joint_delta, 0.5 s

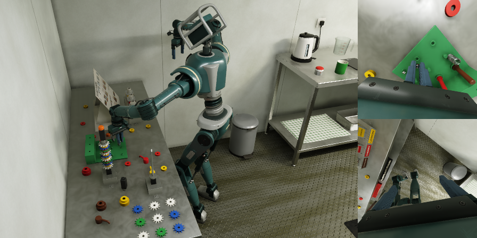R joints 128 59 -101 121 -62 99 -118, 345 -233 353, 0 0 -100, 0 -100 0, 110. L joints 89 88 -114 105 -97 66 1, 344 470 61, 0 1 -100, 30 95 1, 10. Torso joints 426. Base. Camera -648 1525 1157, 41 -72 -56, -87 -49 0

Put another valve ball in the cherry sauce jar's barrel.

R500500500500500500499500 L582519641562566715527497
